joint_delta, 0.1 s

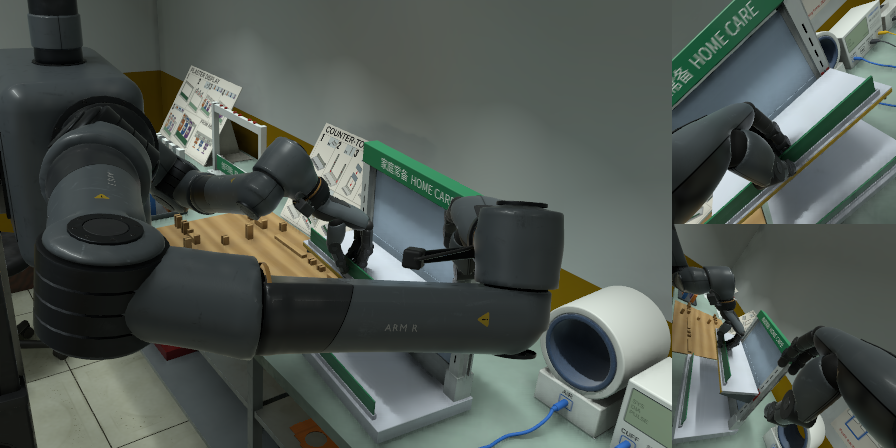R joints -49 83 39 94 -21 69 90, 416 -432 410, 28 41 -87, 48 73 50, 50, tips 17 13 124, 27 80 125, 6 80 125, -16 80 121. L joints 39 13 -64 113 3 -96 69, 468 -111 240, 7 -3 -100, -98 16 -7, 3, tips 17 -37 123, 24 -57 125, 6 -56 125, -13 -53 120. Torso joints 786. Base. Camera -79 -957 764, 47 78 -41, 87 -50 5

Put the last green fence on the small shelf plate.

R500500500500500500500501t500500500i500500500m500500500r500500500 L500500500500500500500514t500506500i501494500m500493500r499490500 B500500500
